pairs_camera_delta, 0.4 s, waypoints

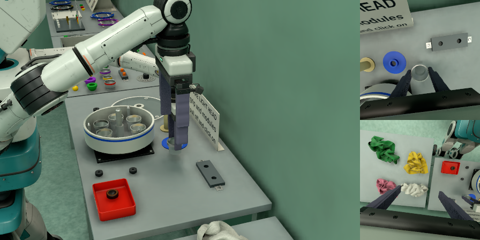R -15 7 972, 0 88 47, -27 -45 85, 128. L -18 77 1544, 0 88 47, 31 45 -84, 57. Camera 866, 0 -88 -47

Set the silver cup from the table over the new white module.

L: position x=-42 y=-71 z=-30 rotation rx=+0.0 ry=-0.1 rz=+0.2 grip=-5
